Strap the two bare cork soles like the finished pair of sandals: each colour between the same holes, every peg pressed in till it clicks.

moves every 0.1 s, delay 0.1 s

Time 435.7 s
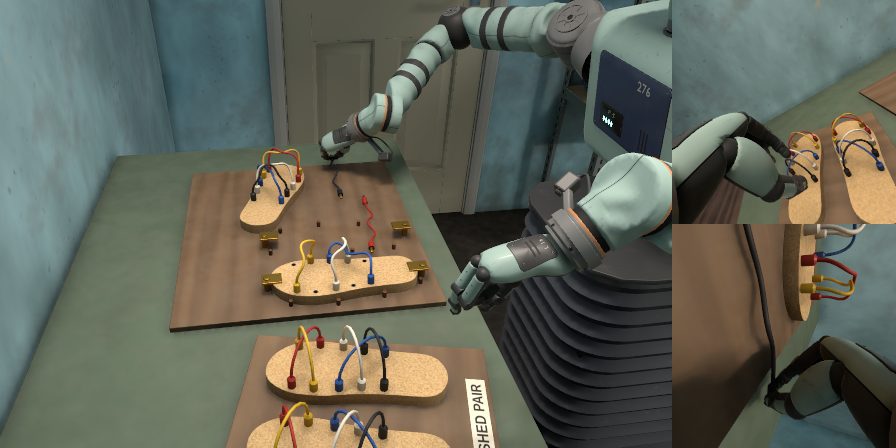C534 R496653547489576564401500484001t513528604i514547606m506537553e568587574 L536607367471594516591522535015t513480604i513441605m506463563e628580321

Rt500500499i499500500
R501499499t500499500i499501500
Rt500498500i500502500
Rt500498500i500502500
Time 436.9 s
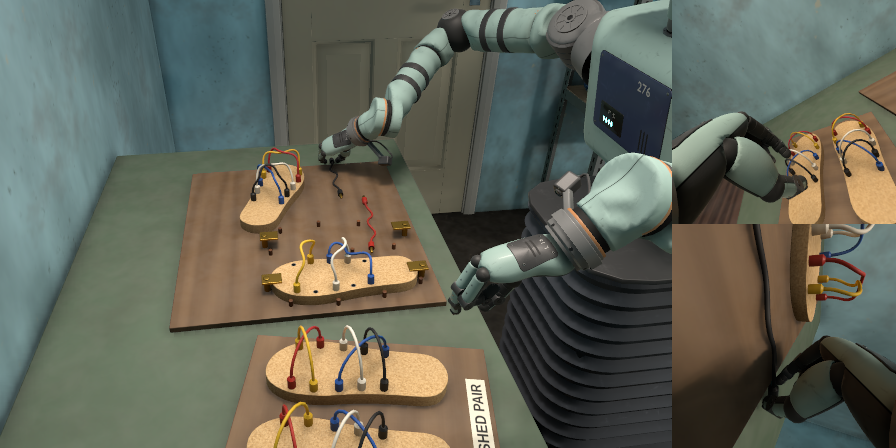C534 R496655547489576564401500484008t513524604i513555606m506536560e567588574 L536607367471594516591522535015t513480604i513441605m506463563e628580321

Rm499500502
hold
R501499500
Rt500503500i501495499
Rt500505500i501493499
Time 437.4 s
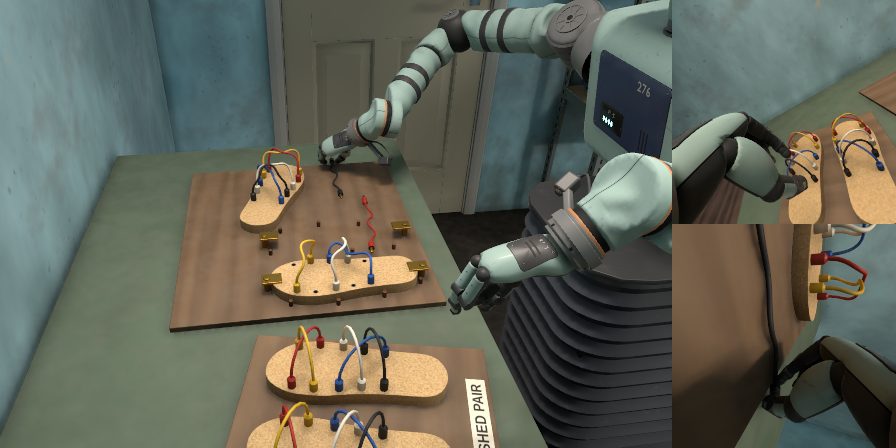C534 R496656547489576564401500484008t513525604i513555606m505536563e567588574 L537607367471594516591522535015t513480604i513441605m506463563e628580321

hold
Rt499504500i500496500
Rt500502499i500498499
Rt501507497i501493497m500500498
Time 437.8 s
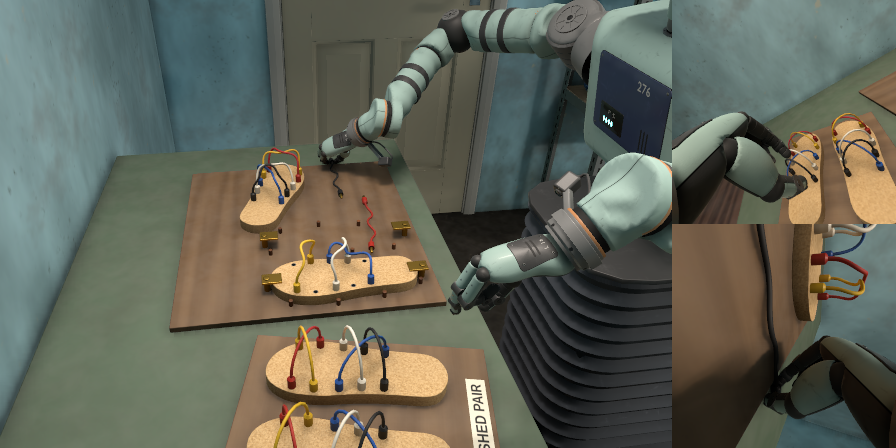C534 R496656547489576564401500484002t513528605i513549606m505536563e567588574 L537607367471594516591522535015t513480604i513441605m506463563e628580321

Rt501512495i502488495m501500497
Rt501514495i502488495
Rt501513496m500500497
Rt501508498i501492498m500500497
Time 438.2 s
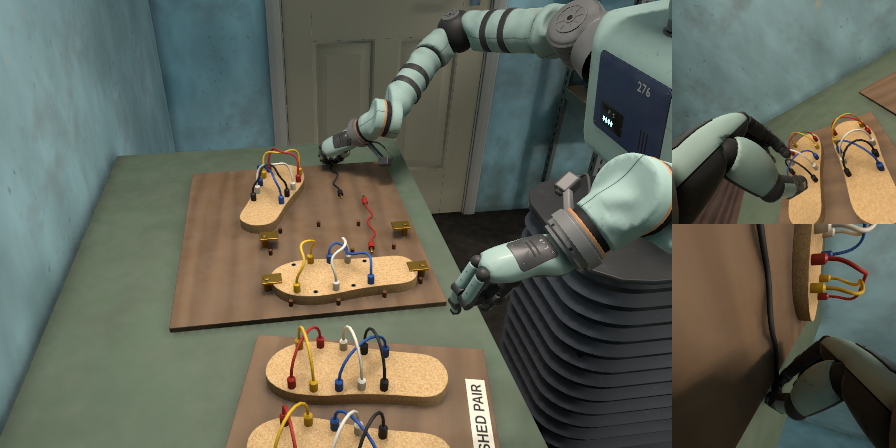C534 R496656547489576564401500484000t513529604i513548605m506536560e567588574 L536607367471594516591522535015t513480604i513441605m506463563e628580321

Rt501504499i501496499
Rm500500497
hold
R501497500m500500498
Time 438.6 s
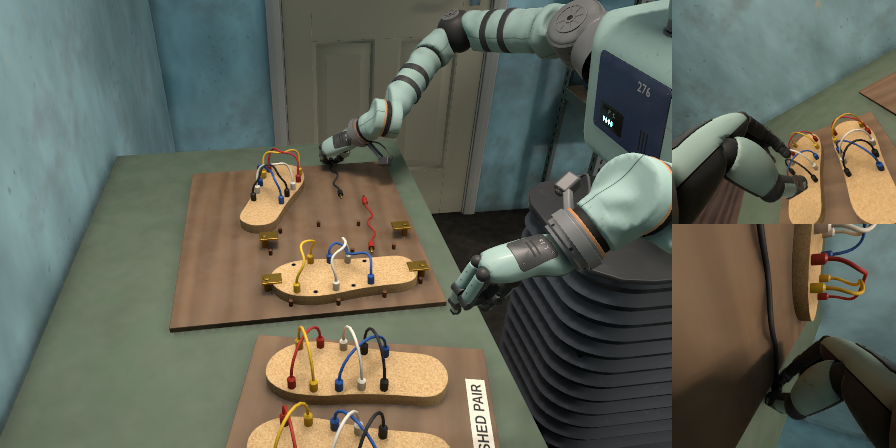C534 R496656547489576564401500484001t513529604i514549605m505536556e567588574 L537607367471594516591522535015t513480604i513441605m506463563e628580321

R501496500
R501493500
R501489500
R501486500
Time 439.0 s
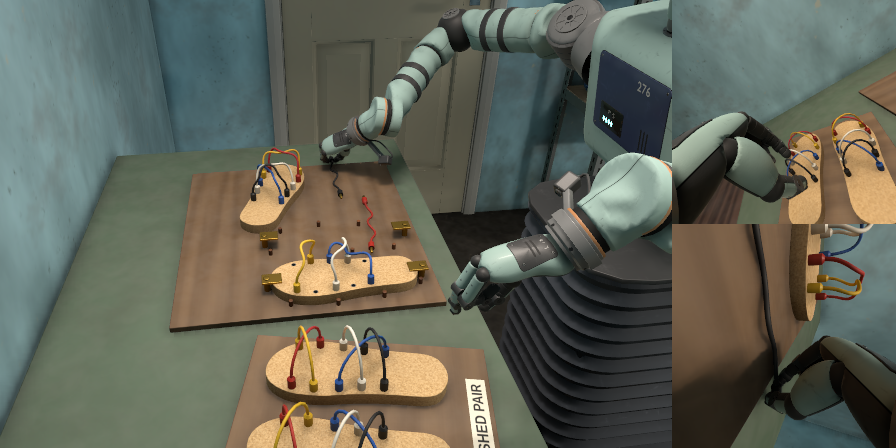C534 R496654547489576564401500484001t513529604i514549605m505536555e568587574 L536607367471594516591522535015t513480604i513441605m506463563e628580321

R501486501
R501489501
R501493500
R500496500
